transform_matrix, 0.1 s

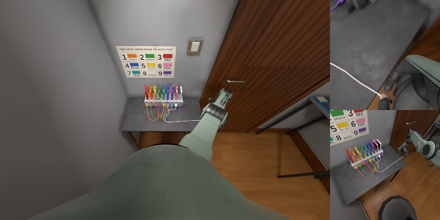R 564 -323 779, -70 18 -69, 71 15 -68, 8, tips 22 37 129, 24 76 131, 8 53 89, -13 48 80. Base. Camera 102 1 1574, 58 1 -82, 2 -100 0
matrix: 0.019 0.714 -0.700 0.564 0.972 0.150 0.179 -0.323 0.233 -0.684 -0.691 0.779; gripper: 0.008; thumb: 0.022 0.037 0.129; index: 0.024 0.076 0.131; middle: 0.008 0.053 0.089; ring: -0.013 0.048 0.080
base: 0.000 0.000 0.000

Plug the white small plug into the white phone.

matrix: 0.019 0.715 -0.699 0.558 0.972 0.149 0.179 -0.323 0.232 -0.683 -0.693 0.772; thumb: 0.023 0.037 0.129; middle: 0.008 0.052 0.089; ring: -0.013 0.049 0.079
